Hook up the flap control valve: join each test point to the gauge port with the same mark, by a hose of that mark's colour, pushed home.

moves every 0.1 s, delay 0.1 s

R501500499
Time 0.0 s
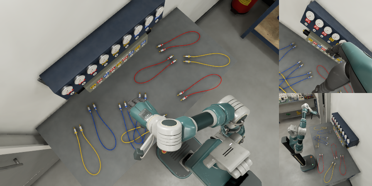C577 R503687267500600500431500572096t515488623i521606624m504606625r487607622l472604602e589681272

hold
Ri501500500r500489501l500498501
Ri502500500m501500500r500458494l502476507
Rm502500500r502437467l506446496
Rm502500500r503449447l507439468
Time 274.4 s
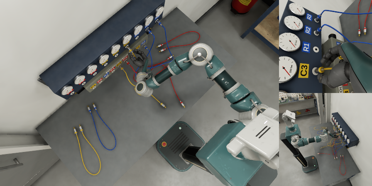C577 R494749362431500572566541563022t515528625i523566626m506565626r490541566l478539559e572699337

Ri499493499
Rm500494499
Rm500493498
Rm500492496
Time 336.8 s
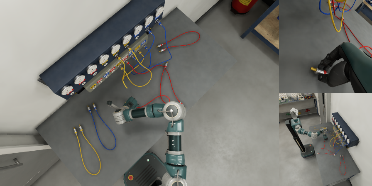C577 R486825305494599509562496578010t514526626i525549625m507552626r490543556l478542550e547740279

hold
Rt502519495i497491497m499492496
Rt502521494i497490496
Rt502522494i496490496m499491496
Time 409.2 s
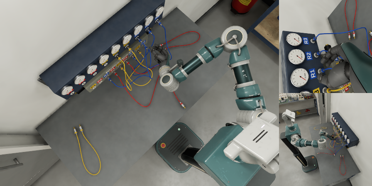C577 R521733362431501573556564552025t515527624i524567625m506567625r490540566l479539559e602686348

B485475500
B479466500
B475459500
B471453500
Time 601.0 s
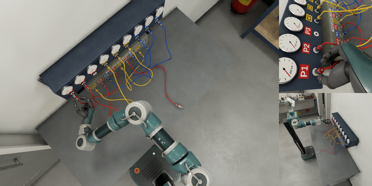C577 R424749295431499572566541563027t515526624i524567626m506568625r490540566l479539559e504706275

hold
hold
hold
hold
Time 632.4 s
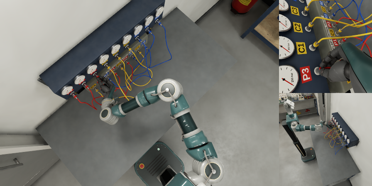C577 R450749324431501572556564553000t516540625i521556626m505554624r490540566l478539559e536701298

R502498498
Rt497498498i500496498m497499501
R501498499t498496497i501498498m497498500
Rt499495496m497497500
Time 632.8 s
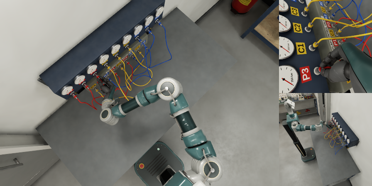C577 R450748324431501572556564553000t512540624i521555626m504554626r490540566l478539559e536701298

hold
Rt500500501m500500499
Rt504494504i502508501m504509500r500501500
R499499498t504491503i502512501m505516499
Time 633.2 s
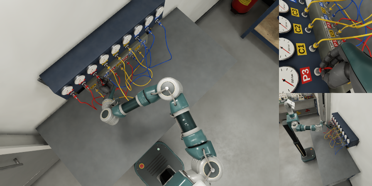C577 R451748324431500572556564553003t511536622i522555625m502554625r490540566l478539559e537701298

Rm506517499
Rm502508500
Rm500500501
hold
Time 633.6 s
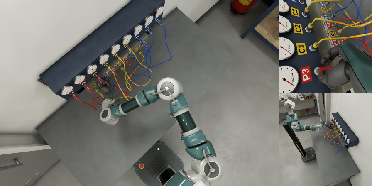C577 R450748324431500573556564553025t515528624i524566626m508570625r490541566l478539559e536701298

Rm499497500
R504498496
R510494492r501500500
R520487484e511489504
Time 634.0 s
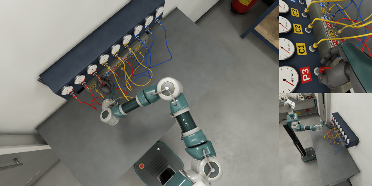C577 R451748323431500572556564553024t515527624i524566626m506566625r490541566l478539559e537701298

R527480477e515484505
R527474472r499500500e511474502
R523471472e508471500
R516473475e503470497
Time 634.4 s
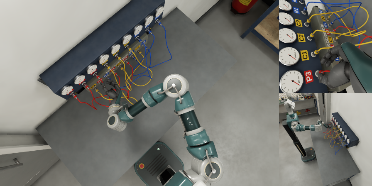C577 R461740315431500572556564553024t515527624i524566626m506566625r490541566l478539559e542694300

R511478479e499475495
R505487487e498483496
Re499492498
hold
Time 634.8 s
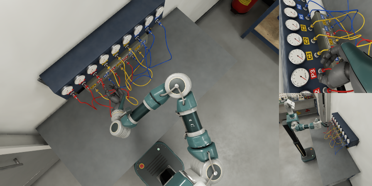C577 R465733308431500572556564553024t515527624i524566626m506566625r490540566l478539559e542684298

hold
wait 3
R500499498
hold
hold
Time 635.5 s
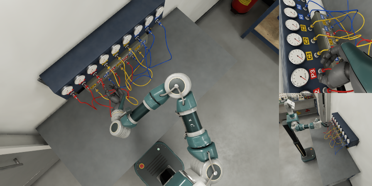C577 R465733308431500573556564553024t515527624i524566626m506566625r490540566l478539559e542684298

R506497490
R512495481e500489498
R519493471e497483495
R523493465e493479492
R526493462500500500500e490476488
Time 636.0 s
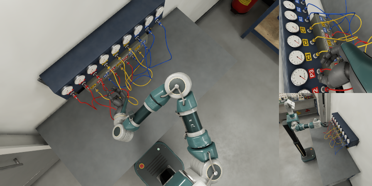C577 R469731303431500572556564553024t515527624i524566626m506566625r490540566l478539559e541680297

R525492462e486471484
R523493465e484471481
R520494469e483471478
R516495476e486474479
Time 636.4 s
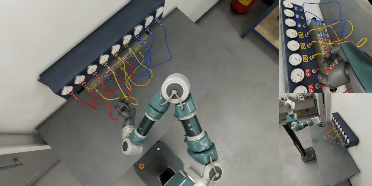C577 R479729288431500572555564553024t515527624i524566626m506566625r490540566l478539559e536669291

R512495482e489479482
R507498490e494488489
hold
R500500498
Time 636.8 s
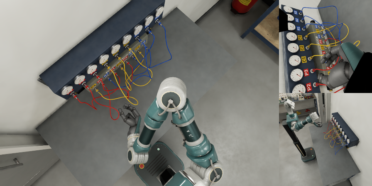C577 R485727281431500572556564553024t515527624i524566626m506566625r490540566l478539559e531661284

hold
hold
hold
hold
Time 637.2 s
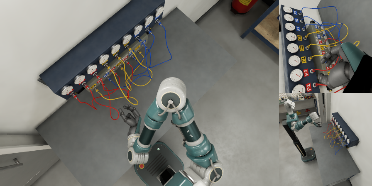C577 R485727281431500572556564553024t515527624i524566626m506566625r490540566l478539559e531661284

hold
hold
hold
hold
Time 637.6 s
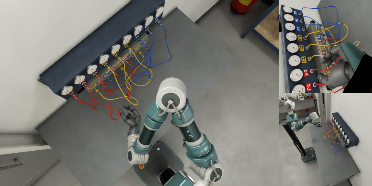C577 R485727281431500572556564553024t515527624i524566626m506566625r490540566l478539559e531661284

hold
hold
hold
hold
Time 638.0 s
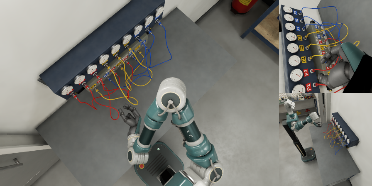C577 R485727281431500572556564553024t515527624i524566626m506566625r490540566l478539559e531661284

done
